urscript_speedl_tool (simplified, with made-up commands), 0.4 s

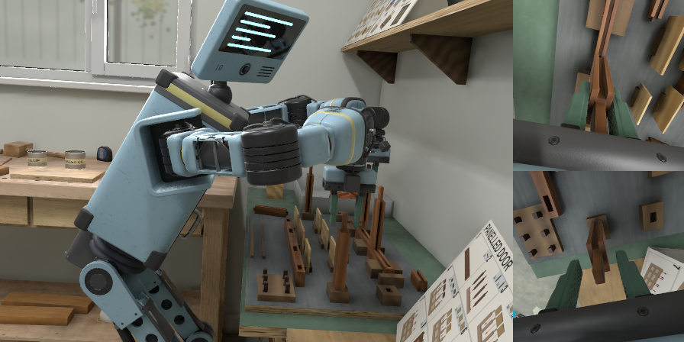R 220 298 1038, 0 100 0, 100 0 1, 43. L 368 295 1460, 0 100 0, -100 0 0, 22. Base. Camera 504, 1 18 98, 100 -6 0

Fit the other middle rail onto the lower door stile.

right: speedl(in_tool([0.000, 0.000, 0.000, 0.00, 0.00, 0.00]), a=5)
right: rq_move(156)
left: speedl(in_tool([-0.001, -0.001, 0.030, 0.00, 0.00, 0.00]), a=5)
left: rq_move(252)
set_base([0.000, 0.000, 0.000])
